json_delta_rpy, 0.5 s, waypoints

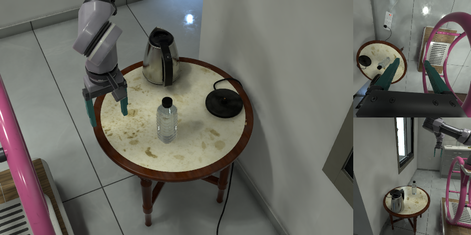R -183 -403 996, -1 0 -100, -2 100 0, 69. Camera -923 -209 1898, 57 -29 -77, -43 -90 2

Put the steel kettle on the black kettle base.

{"arm": {"position": {"x": 156.3, "y": -98.6, "z": -81.7}, "rotation": {"roll": -3.8, "pitch": 7.4, "yaw": 24.6}, "grip": 0.47}}
